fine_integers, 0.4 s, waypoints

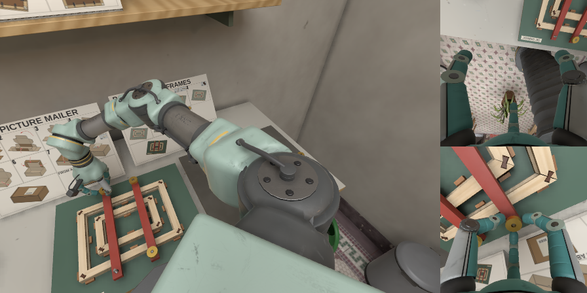R 602 -279 73, 0 0 -100, 99 -14 0, 35, tips 0 -25 146, 22 13 146, -22 13 146. L 444 85 345, 0 0 -100, 0 -100 0, 142, tips 0 82 147, 71 -41 147, -71 -41 147. Base. Head -65 44. Camera 62 -75 685, 29 -65 -70, -91 -42 0
60153,-27907,7306,-23729,-20586,47,3463,0,-2494,14620,2204,1308,14645,-2178,1302,14644,44399,8549,34537,-31406,-11,29,14210,0,8201,14657,7109,-4104,14653,-7109,-4103,14653,0,0,0,-11414,7717

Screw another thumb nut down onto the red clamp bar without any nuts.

60247,-27997,7357,-23753,-20561,47,2555,0,-2094,14620,1804,1008,14645,-1778,1002,14644,44421,8597,34525,-31414,-3,16,14210,0,8201,14656,7110,-4105,14652,-7109,-4103,14653,-51,42,4,-11410,7718
